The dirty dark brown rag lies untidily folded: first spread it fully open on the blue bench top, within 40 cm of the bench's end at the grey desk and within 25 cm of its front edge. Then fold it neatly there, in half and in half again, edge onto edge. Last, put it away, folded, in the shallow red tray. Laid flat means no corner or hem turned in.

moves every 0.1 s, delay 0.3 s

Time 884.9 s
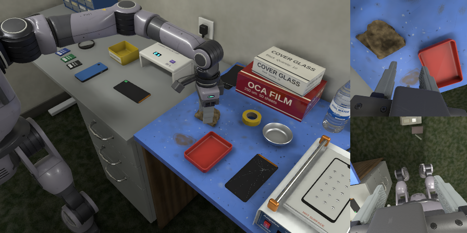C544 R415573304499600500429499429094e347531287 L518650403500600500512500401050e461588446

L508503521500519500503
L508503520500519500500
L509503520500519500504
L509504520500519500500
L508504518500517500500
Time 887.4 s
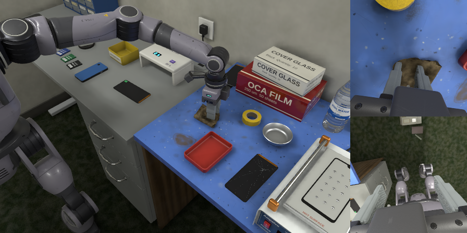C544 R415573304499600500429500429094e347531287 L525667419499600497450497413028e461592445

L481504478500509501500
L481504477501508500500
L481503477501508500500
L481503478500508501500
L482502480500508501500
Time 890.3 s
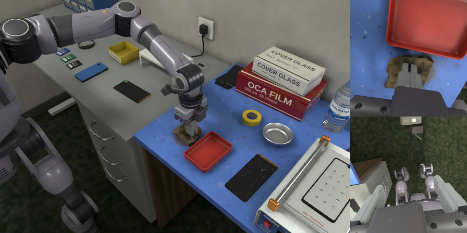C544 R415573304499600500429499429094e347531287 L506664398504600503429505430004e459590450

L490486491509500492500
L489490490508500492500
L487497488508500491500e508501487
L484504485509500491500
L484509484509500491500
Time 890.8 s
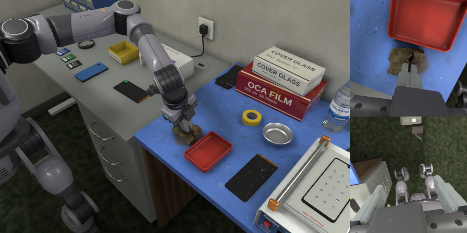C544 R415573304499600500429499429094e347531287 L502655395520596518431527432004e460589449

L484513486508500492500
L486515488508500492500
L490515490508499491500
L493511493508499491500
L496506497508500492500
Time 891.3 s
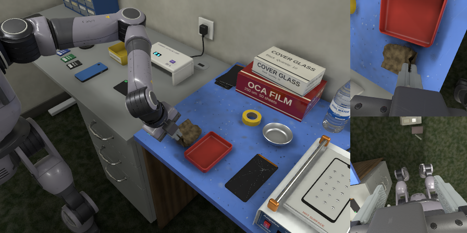C544 R415573304499600500429499429094e347531287 L494657388536588531438548438004e464592440

L498503499505500495500
hold
hold
hold
hold
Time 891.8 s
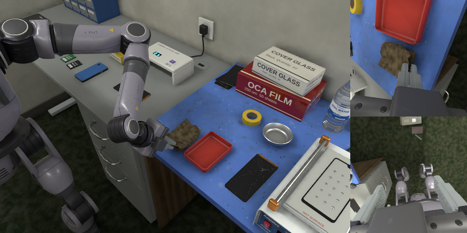C544 R415573304499600500429499429094e347531287 L490662385548577542447564445004e467598430

L500500500500500500528
hold
hold
hold
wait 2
L499494498
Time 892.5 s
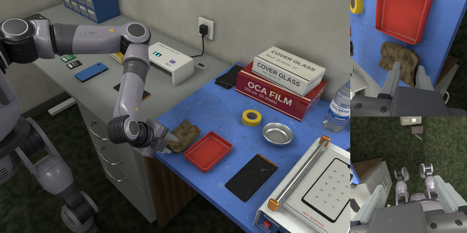C544 R415573304499600500429499429094e347531287 L490662385549577542447564445032e467598430

L495484495
L494480494498497500500
L496484498495490501500
L498488501492485501497
L500490501491483500500
L501490501492483500500
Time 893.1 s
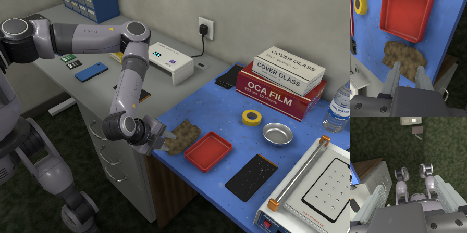C544 R415573304499600500429499429094e347531287 L489657383548577542448564443032e467596429

L501490502492483501500
L502491502492483501500
L504492503491483500500
L506493504491484500497
L507495504492484500500
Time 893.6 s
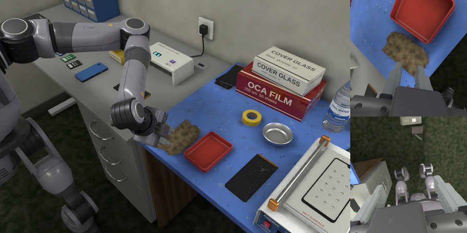C544 R415573304499600500429499429094e347531287 L488651383535583543465554423029e467595432

L507497504492484500500
L508499504491483500500e497495509
L508500505491483500500e497493509
L509501504491484501500
L509503504492484501496
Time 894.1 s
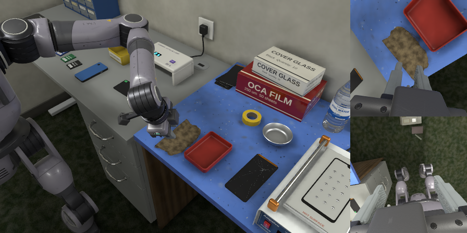C544 R415573304499600500429499429094e347531287 L491647385522590538491540409026e466593435

L509504504492484500500
L508503504491484500495
L508503504491483500500
L509504503491483500500
L509505503491484500500
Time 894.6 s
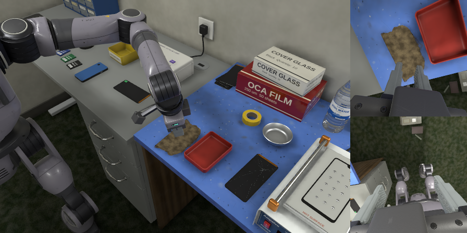C544 R415573304499600500429499429094e347531287 L496648387509596527523524406022e464591439

L508505503492484500500
L509505503492483501497
L509505503491483501500
L509506503491484500500
L506504503493488500500
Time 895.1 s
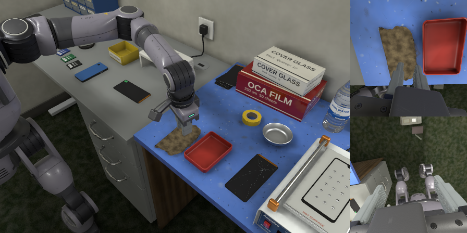C544 R415573304499600500429499429094e347531287 L501651389503599512551509415021e462591444

L503502501497494500500
hold
hold
hold
L496512497500499500500
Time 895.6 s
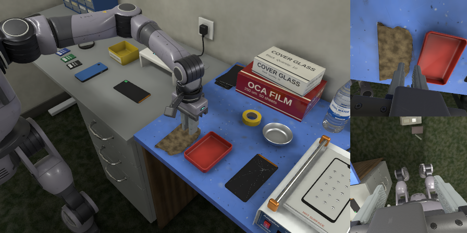C544 R415573304499600500429499429094e347531287 L505653390500600500570500429018e461590447

L493523495500498500500
L494526496500498500500
L497522498500498500500
L499520500
L500518500
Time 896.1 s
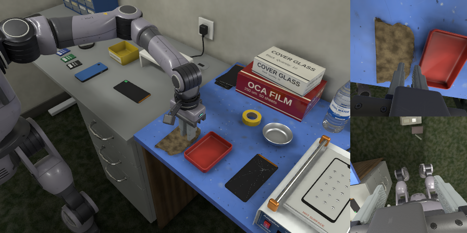C544 R415573304499600500429499429094e347531287 L503658389500600500571500430018e461591446

L500510500
L500503500
L500501500500500500491
L500501500500500500491
L500501500500500500491
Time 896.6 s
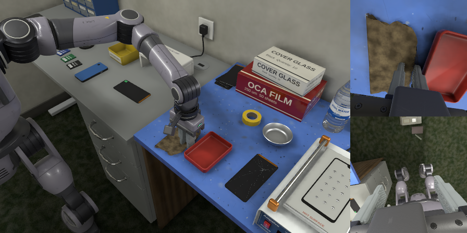C544 R415573304499600500429499429094e347531287 L502667389500600500573500431018e461594445

hold
L500502500500500500495
hold
hold
hold
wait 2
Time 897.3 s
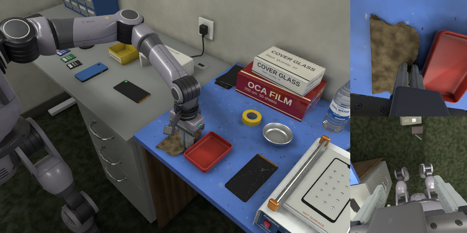C544 R415573304499600500429499429094e347531287 L502667389500600500573500431008e461594445

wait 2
L497493503497500496500
L493484506493500493500
L488478511492500491500
L484479514492500491500
L482484517492500492500
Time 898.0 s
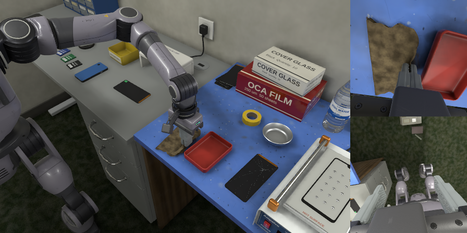C544 R415573304499600500429499429094e347531287 L502665390504600497573495431003e460593447

L480488518492500492500
L477493520493500491500
L476496521493500491500e464476525
L476500521492500492500
L478503520492500492500
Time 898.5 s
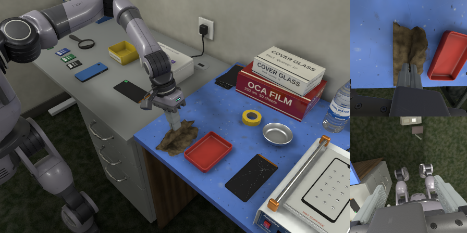C544 R415573304499600500429499429094e347531287 L493656398520596482570473434003e448580464

L480506518493500492500
L484507514492500491500
L487509512492500491500
L490510509492500491500
L493509507493500491500
